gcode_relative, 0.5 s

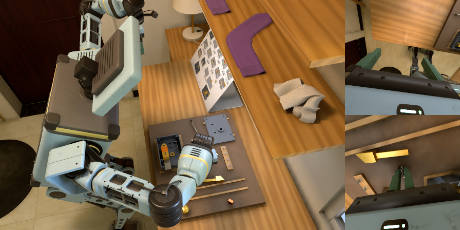R 506 -190 41, 0 0 -100, -100 -5 0, 11. L 316 364 324, 0 0 -100, 0 -100 0, 110. Base. Camera 383 -764 1152, 2 63 -78, 99 -13 -7

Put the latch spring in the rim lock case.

T1 G91 G1 X-27.9 Y41.3 Z44.1 A0.0 B0.0 C0.0 S8.2
